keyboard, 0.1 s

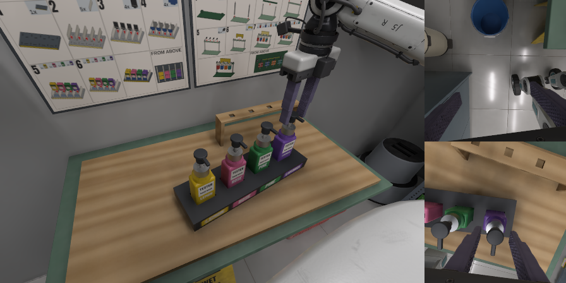R 217 299 439, 1 100 0, 86 -1 51, 52. L -400 407 -122, 0 100 0, 85 0 53, 128. Base. Head -32 42. Camera 505, 0 67 75, 100 0 0

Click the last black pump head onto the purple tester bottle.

R> a2 r11 s7
